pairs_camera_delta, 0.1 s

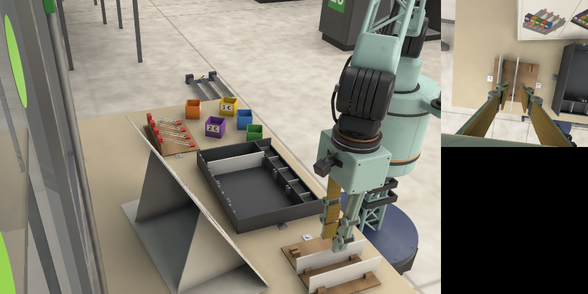R 250 192 937, -2 85 53, -35 -50 79, 32. Camera 754, 1 -85 -53

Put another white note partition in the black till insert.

position x=+0 y=+25 z=+15
